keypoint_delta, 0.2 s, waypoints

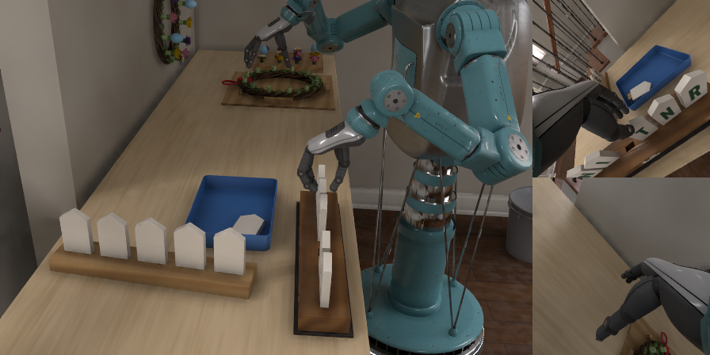R 17 455 1664, 0 100 0, -100 0 -7, 96, tips 15 -12 123, 21 106 124, 4 106 125. L 124 508 991, 0 100 0, 100 0 -6, 22, tips 16 -28 125, 24 -64 126, 6 -66 125. Base. Camera 658, 1 45 89, 100 -2 0

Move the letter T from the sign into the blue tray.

R500500500 L500522500486499501514499499t500493500i500505500m500507500 B500500500
